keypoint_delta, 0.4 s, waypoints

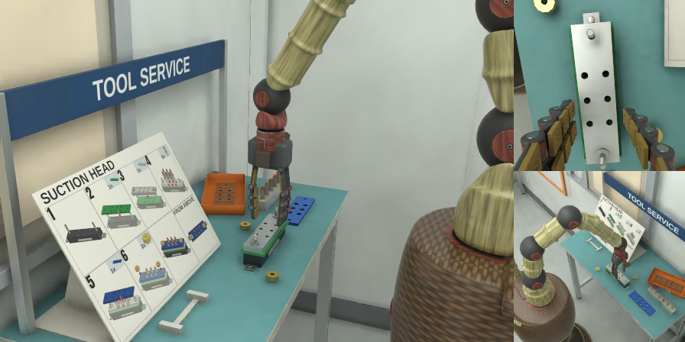R 40 520 1163, 1 100 0, -93 1 38, 55. Base. Camera 605, 1 34 94, 100 -3 0

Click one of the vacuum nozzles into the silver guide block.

R496476601449500491550500507 B500500500
